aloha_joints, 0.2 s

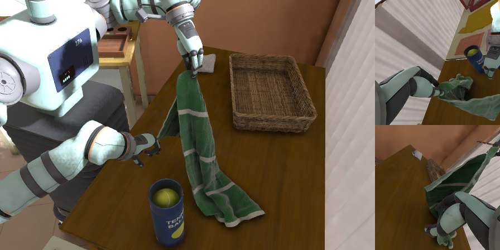R joints 43 72 -29 125 104 -65 11, 439 -172 952, 7 12 -99, 47 87 14, 26, tips 13 13 105, 13 66 105, 5 37 63. L joints 103 37 -49 95 108 -109 80, 504 -33 1151, 1 1 -100, -83 55 -1, 0, tips 13 -38 105, 14 -52 106, 5 -38 53. Torso joints 215. Base. Camera 688 -555 1514, -25 67 -70, 94 35 0
[1.794, 0.638, -0.856, 1.666, 1.886, -1.906, 1.392, 0.00, 0.013, -0.038, 0.105, 0.014, -0.052, 0.106, 0.005, -0.038, 0.053, 0.759, 1.262, -0.509, 2.188, 1.824, -1.136, 0.191, 0.32, 0.013, 0.013, 0.105, 0.013, 0.066, 0.105, 0.005, 0.037, 0.063, 0.215, 0.000, 0.000, 0.000]

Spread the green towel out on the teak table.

[1.887, 0.699, -0.856, 1.673, 1.973, -1.968, 1.497, 0.01, 0.014, -0.054, 0.099, 0.016, -0.037, 0.101, 0.005, -0.038, 0.052, 0.760, 1.263, -0.509, 2.189, 1.824, -1.136, 0.192, 0.32, 0.013, 0.014, 0.105, 0.013, 0.066, 0.105, 0.005, 0.037, 0.063, 0.215, 0.000, 0.000, 0.000]
